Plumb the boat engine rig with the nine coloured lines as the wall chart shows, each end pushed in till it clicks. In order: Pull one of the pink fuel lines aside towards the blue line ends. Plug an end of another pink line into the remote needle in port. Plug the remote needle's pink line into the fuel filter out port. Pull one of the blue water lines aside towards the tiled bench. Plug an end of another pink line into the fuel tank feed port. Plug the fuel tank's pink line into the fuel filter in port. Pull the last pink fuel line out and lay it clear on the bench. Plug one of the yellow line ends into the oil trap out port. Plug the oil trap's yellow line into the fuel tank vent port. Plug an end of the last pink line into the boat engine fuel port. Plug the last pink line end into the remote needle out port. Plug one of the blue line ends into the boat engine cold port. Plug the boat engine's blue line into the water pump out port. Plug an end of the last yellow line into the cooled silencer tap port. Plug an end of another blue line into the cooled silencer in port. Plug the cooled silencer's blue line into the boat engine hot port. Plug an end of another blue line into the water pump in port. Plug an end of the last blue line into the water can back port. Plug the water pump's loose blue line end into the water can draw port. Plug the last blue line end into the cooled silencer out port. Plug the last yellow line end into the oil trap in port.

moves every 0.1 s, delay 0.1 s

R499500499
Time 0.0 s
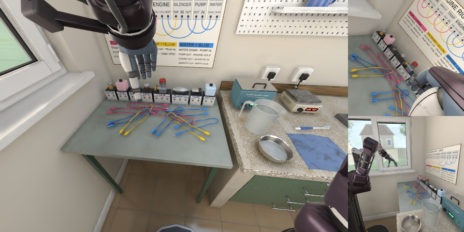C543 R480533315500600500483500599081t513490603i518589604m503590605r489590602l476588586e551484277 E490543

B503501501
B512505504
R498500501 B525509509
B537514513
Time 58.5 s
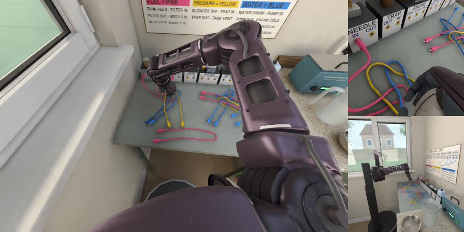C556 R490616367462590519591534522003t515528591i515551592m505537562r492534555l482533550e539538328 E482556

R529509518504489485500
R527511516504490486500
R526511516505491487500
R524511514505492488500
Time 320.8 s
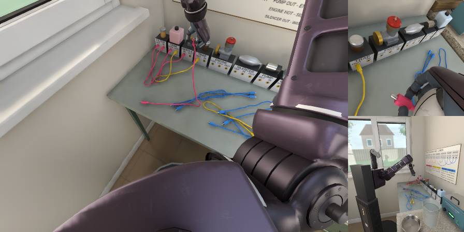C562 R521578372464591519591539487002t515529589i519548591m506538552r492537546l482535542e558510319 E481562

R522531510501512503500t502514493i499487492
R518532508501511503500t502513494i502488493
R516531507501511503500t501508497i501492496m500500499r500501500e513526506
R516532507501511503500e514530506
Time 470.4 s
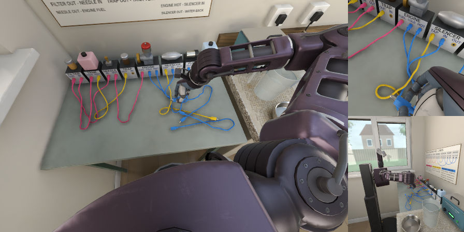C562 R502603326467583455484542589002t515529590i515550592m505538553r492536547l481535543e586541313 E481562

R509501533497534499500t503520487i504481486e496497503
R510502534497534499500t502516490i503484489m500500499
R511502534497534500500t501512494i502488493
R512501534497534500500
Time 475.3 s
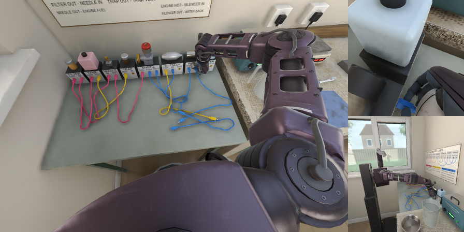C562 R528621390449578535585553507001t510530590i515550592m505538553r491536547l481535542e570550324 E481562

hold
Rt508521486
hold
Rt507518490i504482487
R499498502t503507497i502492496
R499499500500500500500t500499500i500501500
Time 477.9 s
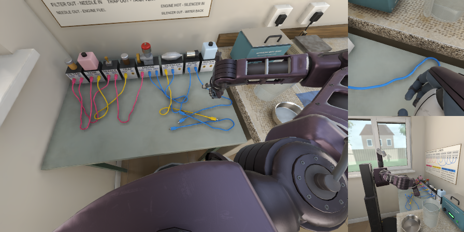C562 R536611346450576541585553506007t514525590i515554592m505536562r491534556l482533550e596546303 E481562

B500500486
B500500470
B500500455
B500499443
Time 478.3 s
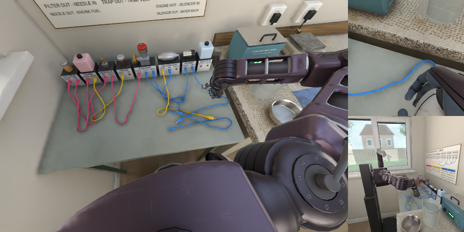C562 R537611346450576541585553506007t514525590i515554592m505536562r491534556l482533550e596546303 E481562

B500499434
B500500430
B500500431
B500500436
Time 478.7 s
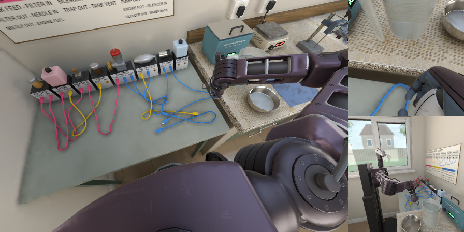C562 R536611346450576541585553506007t514525590i515554592m505536562r491534556l482533550e598546300 E481562

B500500445
B500500457
B500499473
hold
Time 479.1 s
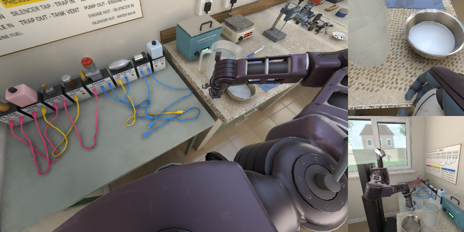C562 R536611346450576541585553506007t514525590i515554592m505536562r491534556l482533550e596546302 E481562

hold
hold
hold
hold
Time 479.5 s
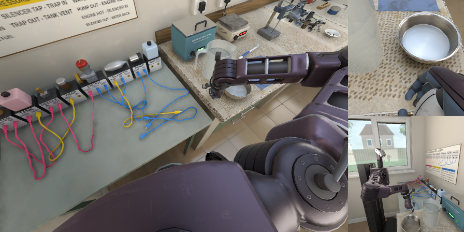C562 R536611346450576541585553506007t514525590i515554592m505536562r491534556l482533550e596546303 E481562

hold
E510498
E535495
E569490
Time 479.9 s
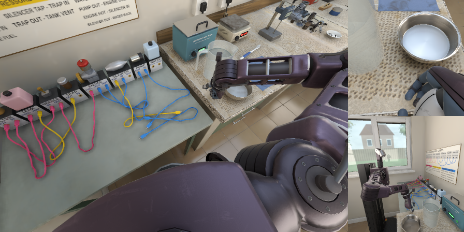C562 R541611344451576543585553502007t514525590i515554592m505536562r491534556l482533550e599546299 E483562

E600486
E619484
E620484
E602486
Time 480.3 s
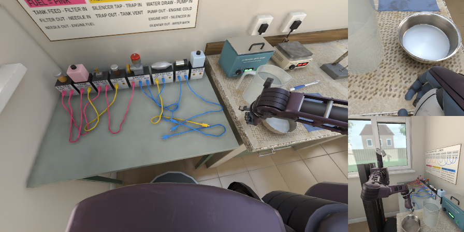C558 R584612314475576560577553465007t514525590i515554592m505536562r491534556l482533550e616547248 E509558

E569490
hold
hold
hold
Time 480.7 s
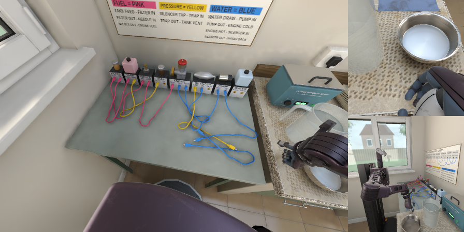C556 R601613292490576564567553448007t514525590i515554592m505536562r491534556l482533550e616548220 E523556

hold
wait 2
R479501507496487497500
R459502515492475494500
R447502520490468491500e495486559
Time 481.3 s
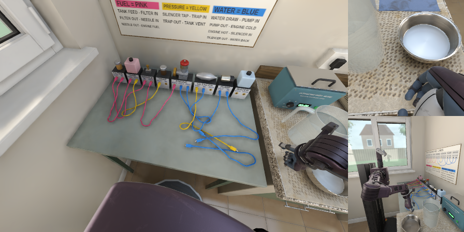C556 R596613293485579560573550453007t514525590i515554592m505536562r491534556l482533550e616547226 E523556

R446501521490467490500e490475566
R446500520491466489500e480469572
R446500518492467488500e471468573
R445500518493467487500e459467575
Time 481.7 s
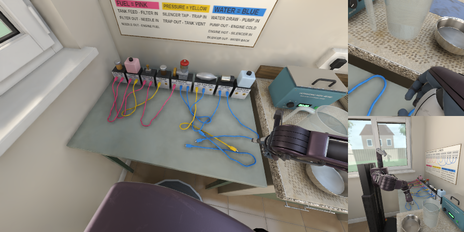C556 R575614300474588540593533486007t514525590i515554592m505536562r491534556l482533550e609536254 E523556

R445501519495468487500e448470572
R446504518496469487500e441476565
R450507516498471488500e441486554
R454510514499474489500e444496544
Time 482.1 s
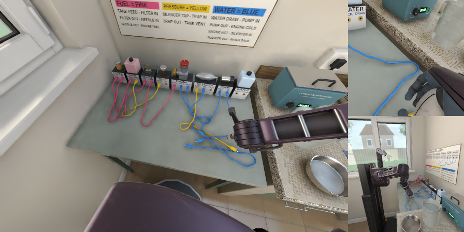C556 R556615306477594524596518522007t514525590i515554592m505536562r491534556l482533550e593528275 E523556

R459511513500477490500e451503534
R462512512501479490500e452505529
R465512511501481492500e455506523
R476508507501488495500e472505514
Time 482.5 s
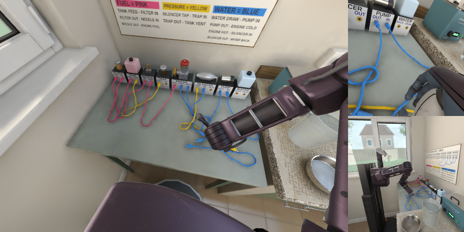C556 R540620311485597517585504552007t514525590i515554592m505536562r491534556l482533550e572528290 E523556

R490503502500495498500
hold
hold
hold
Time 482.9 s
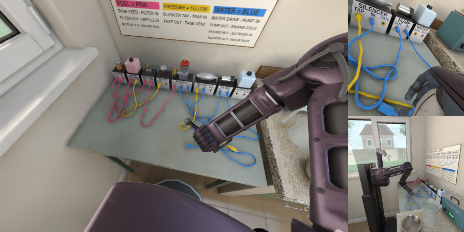C556 R534622313487598516579500561007t514525590i515554592m505536562r491534556l482533550e564529294 E523556

hold
R496509504504499497500
R492518507508498495500
R491521507508498495500e476524512
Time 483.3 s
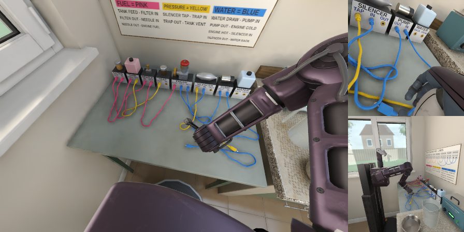C556 R534624314489598519578497562007t514525590i515554592m505536562r491534556l482533550e561534296 E523556

R494518505506499497500e477516509
R497515502
R499512499
R500507499
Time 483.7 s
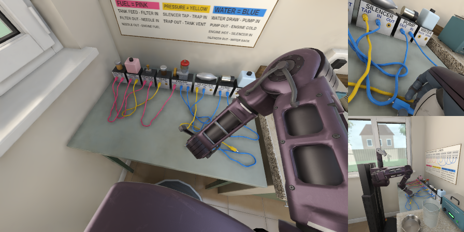C556 R532631315493596525577490562007t514525590i515554592m505536562r491534556l482533550e556539298 E523556

hold
Rt500500501i500499500
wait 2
Rt500504500i501495500
R500503500
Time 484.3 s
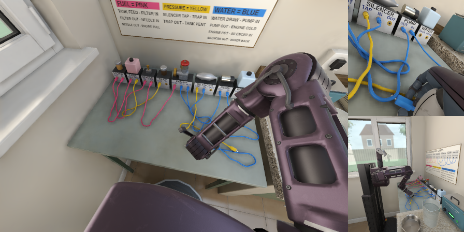C556 R532632316493596526577489562007t515526590i515554591m505536562r491534556l482533550e555540299 E523556

Ri500499500
Rt500502499i500496498
Rt501510494i502488493m500500498r500500498l501501498
Rt502518489i504481488m500500497
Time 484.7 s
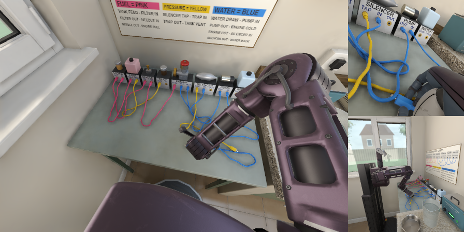C556 R532632316493596526577489562004t515528590i515553591m505536562r491534556l482533550e555540299 E523556

Rt502519488i504480487r500500497l501500498
Rt502517490i504481489m500500497l500500498
Rr500500498
Rt503517490i504480489m500500497r500500498l500500498
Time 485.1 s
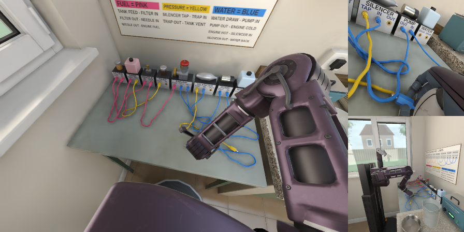C556 R533632316493596526577489562000t515531588i515551590m506536558r491534553l482533547e555540299 E523556

Rt503518489i504480488r500500498
hold
R498500498i505479487m500500497r500500498l501501498
R498496499
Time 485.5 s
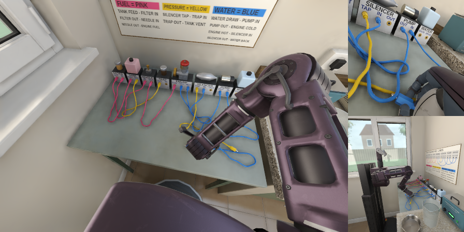C556 R533632316493596526577489562000t515531588i515551590m506536556r492533550l482533545e555540299 E523556

R498489499
R499482499t502518489i504480488m500501499r500501498l500501499
R499476499t501513492i503484491m500501499l500500499
R499471500t501509496i502488494m500501498r500501498l500500498
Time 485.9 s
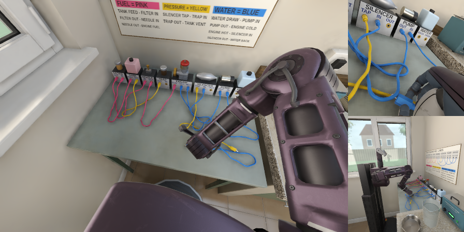C556 R532629315493596525577490562000t515531589i515551591m506537553r492534549l482534544e556537298 E523556

R499475500t501508496i502489494m500501499r500501499l500501499
R499485499
Rr500501500
hold
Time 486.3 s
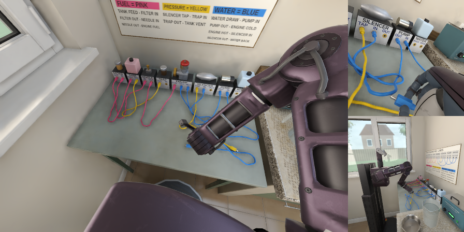C556 R532620315492596525577490562002t515530589i517551592m506538552r492535547l482535542e558528296 E523556

hold
hold
R515488510496509508500
R529476520492517517500e558478470
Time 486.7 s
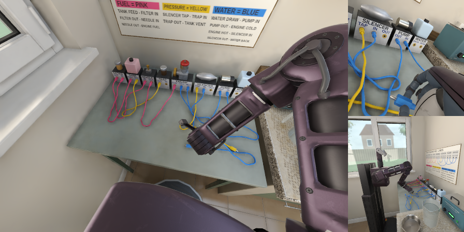C556 R532619315492597525578491562002t515530589i517551592m506538552r492535547l482536542e561527294 E523556

R539468525491522522500t502510495i501488493r499501500e571481459
R540468525493522523500t502512494i501486492e562489458
R539467529496523520500t503514492i500484489e550498463
R538468533498524516500t503517490i500482488e534502472
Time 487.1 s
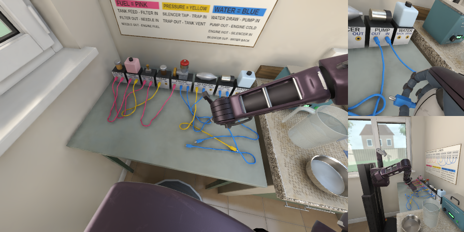C556 R547607325470593520591521536001t515530589i518550592m506538552r491536547l482536542e585521279 E523556

R538472536499524511500t503519489i503481487e518504485
R537479537500522507500t503520487i505480485e505502496
R533494534501520505500
R528510530501517503500
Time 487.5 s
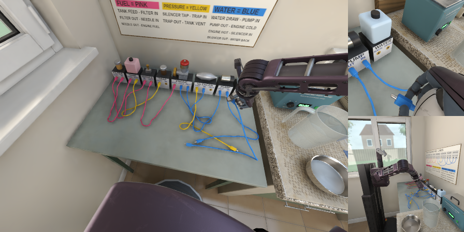C556 R562597340464589529593536505001t515530589i515550591m506538552r491536547l482536542e590523276 E523556

R522522524501514502500i505480486
R518527520501511501500
R515529516501510501500
R513530515501509501500
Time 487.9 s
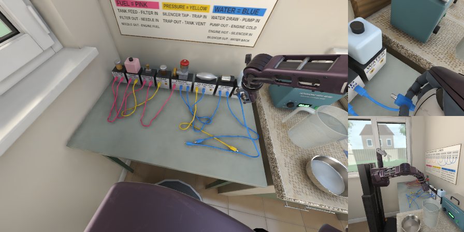C556 R571605350467587536591539489001t515530589i515550591m506538552r491536547l482536542e588532281 E523556

R513531514501509501500
R513530514501508501500
R513530514501508501500
R512528513501508501500
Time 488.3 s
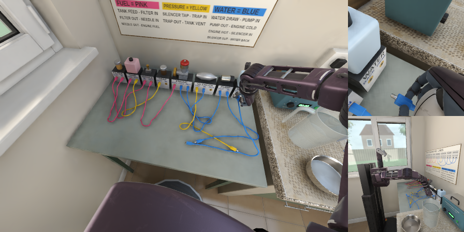C556 R577618356470586541588541478001t515530589i515550591m506538552r491536547l482536542e585543285 E523556

R507518508
R502507503501502500500
Rt503519488i504481487
Rt502515492i503485491r500500499
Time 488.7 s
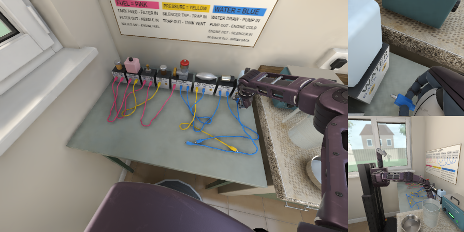C556 R580624359472586543587542473001t515530589i515550591m506538552r491536547l482536542e583548287 E523556

Rt501510495i502489495m500500499r500501499
R500499505501497503500t501509495i502490495
R502498513503492509500m500500501
R504498518504490511500m500500501
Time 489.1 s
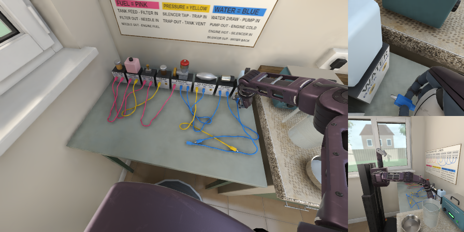C556 R580624360468584543586545476002t515530589i516550592m506538551r491537546l482536542e584549286 E523556

R504498516503494507500t501510495i500488493
R501498512t502513494i501486491r500499500
R499497508t502509496i502489494
R499497504500501500500
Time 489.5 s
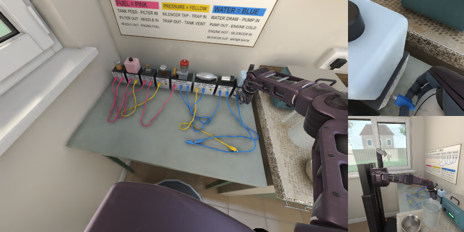C556 R581624366458580543583553484001t515530589i515550592m506538552r491536547l482536542e582553287 E523556

Rt501510495i502488493
R499498502t501513493i502486491
Rt502515492i504484490
Rt503517490i504482488
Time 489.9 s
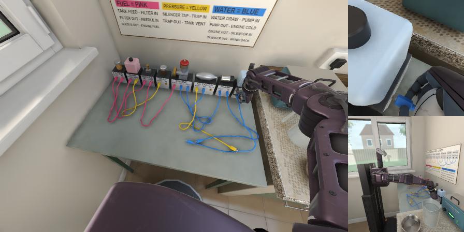C556 R581623367458580543583553483001t515530589i515550592m506538552r491536547l482536542e581553288 E523556

Rt503518488i504481486
Rt504520486i505479484
Rt504520487
R499498503500501499500
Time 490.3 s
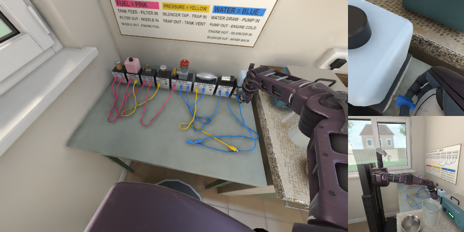C556 R582623367458580543583553483001t514531589i515550592m506538552r491536547l482536542e581553288 E523556

R499498506499502500500i505479485
R499497508499502500500
R499497508499502500500
R499497509
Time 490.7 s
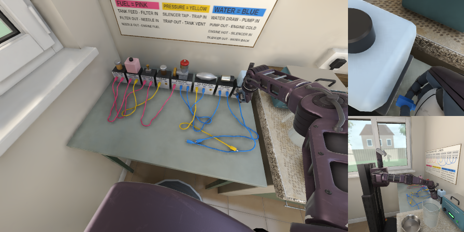C556 R582623368459580543582553480001t513531589i515550592m506538552r491536547l482536542e579555290 E523556

R499498510501501499500
R499498509504502499500
R499498506508504498500
R499498503510505497500
